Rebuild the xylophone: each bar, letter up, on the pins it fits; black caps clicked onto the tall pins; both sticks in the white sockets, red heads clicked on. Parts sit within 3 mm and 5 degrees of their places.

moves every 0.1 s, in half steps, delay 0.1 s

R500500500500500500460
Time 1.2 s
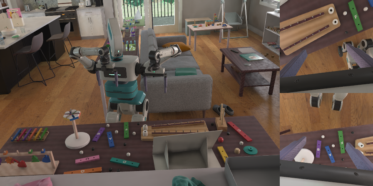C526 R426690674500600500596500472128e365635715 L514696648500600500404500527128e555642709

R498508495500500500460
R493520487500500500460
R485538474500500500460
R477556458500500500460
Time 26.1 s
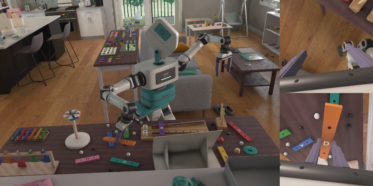C526 R452733563466593517450497414032e432676614 L650696709500600500420500440128e627642779

R606502548502522496500
R604504547503522495500
R602504548503522495500
R603502549502522496500
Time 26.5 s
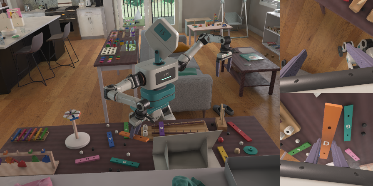C526 R475733573472593522436499423032e439674611 L650696709500600500420500440128e627642779

R604502547504522497500e548486483
R603502546504522497500
R603500546503522499500
R602500548503522499500
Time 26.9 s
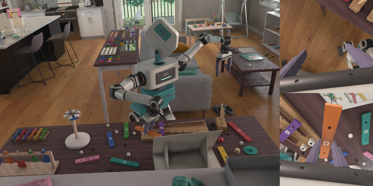C526 R498733584477593528424501435032e449671607 L650696709500600500420500440128e627642779

R600500547504522497500
R601500545504522497500
R601500545504522500500e565490494
R602500543503522499500
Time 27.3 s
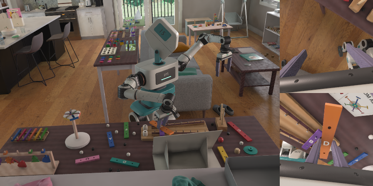C526 R520733594482592534414502449032e462670604 L650696709500600500420500440128e627642779

R602500543503522499500
R601500545504520500500
R600500547504520500500
R600500547504522500500
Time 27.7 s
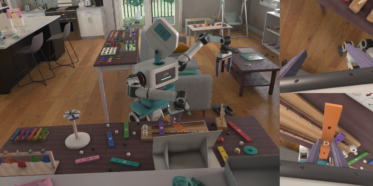C526 R543733604487591539407503463032e479670604 L650696709500600500420500440128e627642779

R599500544504522500500
R599504544506522501500
R599516544505522503500
R595528542505524503500e573516525
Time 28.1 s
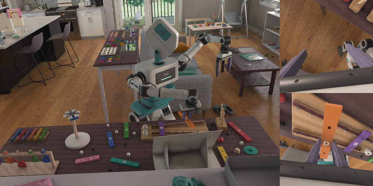C526 R565734614493589545402502480032e496671606 L650696709500600500420500440128e627642779

R579548535505526503500
R559562525505526503500
R535558514504518500500
R513542505503510499500
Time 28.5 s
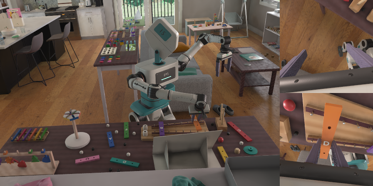C526 R581745622499587549400499498032e510678611 L650696709500600500420500440128e627642779

R502522501500506500500
hold
hold
hold
R501510498
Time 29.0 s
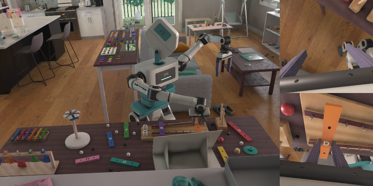C526 R582749622501587550400500502032e510681611 L650696709500600500420500440128e627642779

R501520498501500498500
R500526500
R498526499
R500524500
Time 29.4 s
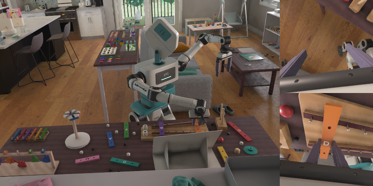C526 R582753622501586550400500502032e510683611 L650696709500600500420500440128e627642779

R500522500
R500512500
hold
R500502500
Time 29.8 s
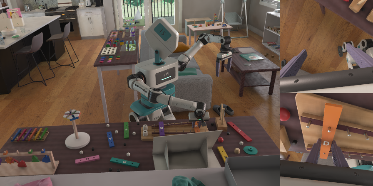C526 R582757622501587550400500502032e511685611 L650696709500600500420500440128e627642779

hold
R500502500500500500510
R500502500500500500505
hold
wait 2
